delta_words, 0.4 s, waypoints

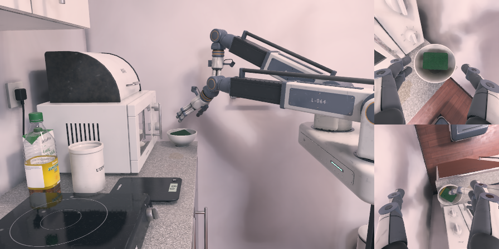R 142 148 1471, -3 100 1, -20 0 -98, 126, tips 0 -75 146, 12 74 147, -12 74 147. L 6 270 1391, -48 67 57, 77 0 64, 100, tips 0 59 145, 12 -58 147, -12 -58 146. Camera 426, 0 22 98, 100 2 0

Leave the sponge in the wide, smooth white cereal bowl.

R right 0 L right 1 up 2 near 2 tipaway 0 close 1t500499500i500499500m500500500
